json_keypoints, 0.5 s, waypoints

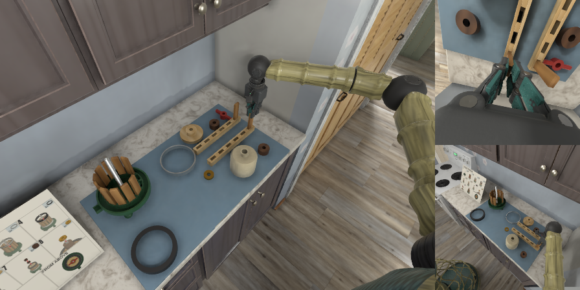R 772 -526 143, -1 -1 -100, 100 -3 -1, 9. Base. Camera 336 187 923, 42 -46 -78, -74 -68 0
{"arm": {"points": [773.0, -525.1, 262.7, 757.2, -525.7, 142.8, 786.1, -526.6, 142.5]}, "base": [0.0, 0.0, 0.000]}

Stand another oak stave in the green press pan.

{"arm": {"points": [777.9, -504.2, 319.9, 767.0, -505.2, 200.0, 787.0, -504.8, 199.8]}}
